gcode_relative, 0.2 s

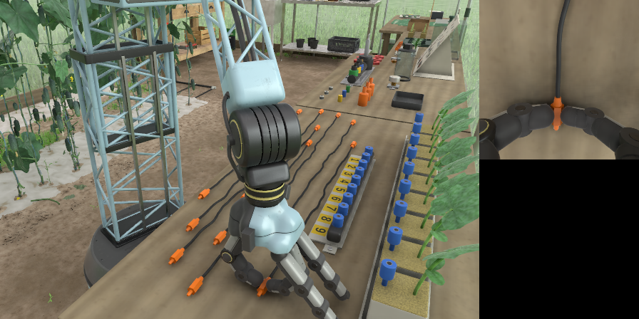R 867 -261 8, 5 2 -100, 94 34 6, 6, tips 0 -18 158, 30 121 160, 0 12 161, -30 121 160. Base. Camera 1194 -622 495, -66 60 -45, 67 74 1

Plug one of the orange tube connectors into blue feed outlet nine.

G91 G1 X0.4 Y-0.5 Z3.7 A0.0 B0.0 C0.0 S0.0
M100 (thumb) 0.0 1.2 -0.3
M100 (index) 0.0 -2.7 2.4
M100 (middle) 0.0 -1.2 -0.3
M100 (ring) 0.0 -2.7 2.4
